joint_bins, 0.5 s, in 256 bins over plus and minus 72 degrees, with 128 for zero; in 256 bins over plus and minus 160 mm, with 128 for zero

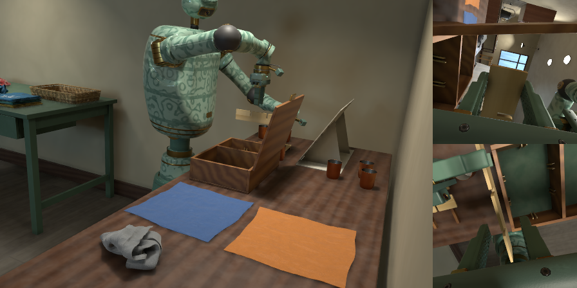R joints 109 21 -100 109 131 -98 118, 394 -46 265, -1 -1 -100, -5 -100 1, 41. L joints 46 23 -56 77 -58 60 -21, 481 -36 195, -3 -100 1, 0 1 100, 44. Torso joints 384. Base. Camera 846 -1551 516, -37 89 -28, 91 40 7

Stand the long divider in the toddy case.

125 126 127 126 125 129 127 79 128 128 128 128 128 128 128 87 128 128 128 128
